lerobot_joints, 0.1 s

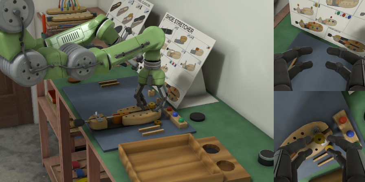R joints -15 11 57 30 139 121 -171, 574 -67 69, 0 0 -100, 81 -58 0, 36, tips 18 -26 146, 18 26 146, -18 25 146, -18 -25 147. L joints -14 -18 61 68 128 92 -81, 608 167 138, 61 26 -75, 40 -92 0, 28, tips 18 22 130, 18 -21 130, -18 -22 131, -18 22 131. Torso joints 744. Base. Camera -99 -1367 816, 39 82 -43, 91 -42 2
{"right_j1.pos": -14.7, "right_j2.pos": 10.8, "right_j3.pos": 57.1, "right_j4.pos": 30.2, "right_j5.pos": 138.8, "right_j6.pos": 120.9, "right_j7.pos": -171.0, "right_grip.pos": 28, "right_thumb_x.pos": 18.1, "right_thumb_y.pos": -25.7, "right_thumb_z.pos": 146.2, "right_index_x.pos": 18.4, "right_index_y.pos": 26.0, "right_index_z.pos": 146.4, "right_middle_x.pos": -18.4, "right_middle_y.pos": 25.4, "right_middle_z.pos": 146.3, "right_ring_x.pos": -18.4, "right_ring_y.pos": -25.3, "right_ring_z.pos": 146.8, "left_j1.pos": -14.5, "left_j2.pos": -18.5, "left_j3.pos": 61.2, "left_j4.pos": 68.3, "left_j5.pos": 127.9, "left_j6.pos": 92.1, "left_j7.pos": -81.3, "left_grip.pos": 22, "left_thumb_x.pos": 18.4, "left_thumb_y.pos": 22.0, "left_thumb_z.pos": 130.3, "left_index_x.pos": 18.4, "left_index_y.pos": -21.5, "left_index_z.pos": 130.3, "left_middle_x.pos": -18.4, "left_middle_y.pos": -21.9, "left_middle_z.pos": 130.7, "left_ring_x.pos": -18.4, "left_ring_y.pos": 21.9, "left_ring_z.pos": 130.7, "t1.pos": 743.9, "forward.pos": 0.0, "left.pos": 0.0, "turn_left.pos": 0.0}

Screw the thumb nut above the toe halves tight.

{"right_j1.pos": -14.7, "right_j2.pos": 10.5, "right_j3.pos": 57.0, "right_j4.pos": 30.6, "right_j5.pos": 138.6, "right_j6.pos": 121.1, "right_j7.pos": -169.4, "right_grip.pos": 22, "right_thumb_x.pos": 18.1, "right_thumb_y.pos": -21.7, "right_thumb_z.pos": 146.2, "right_index_x.pos": 18.4, "right_index_y.pos": 21.1, "right_index_z.pos": 146.4, "right_middle_x.pos": -18.4, "right_middle_y.pos": 21.4, "right_middle_z.pos": 146.3, "right_ring_x.pos": -18.4, "right_ring_y.pos": -20.2, "right_ring_z.pos": 146.8, "left_j1.pos": -14.5, "left_j2.pos": -18.5, "left_j3.pos": 61.2, "left_j4.pos": 68.3, "left_j5.pos": 127.9, "left_j6.pos": 92.1, "left_j7.pos": -81.3, "left_grip.pos": 22, "left_thumb_x.pos": 18.4, "left_thumb_y.pos": 22.0, "left_thumb_z.pos": 130.3, "left_index_x.pos": 18.4, "left_index_y.pos": -21.7, "left_index_z.pos": 130.4, "left_middle_x.pos": -18.4, "left_middle_y.pos": -22.2, "left_middle_z.pos": 130.8, "left_ring_x.pos": -18.4, "left_ring_y.pos": 21.5, "left_ring_z.pos": 130.8, "t1.pos": 743.8, "forward.pos": 0.0, "left.pos": -0.1, "turn_left.pos": 0.0}
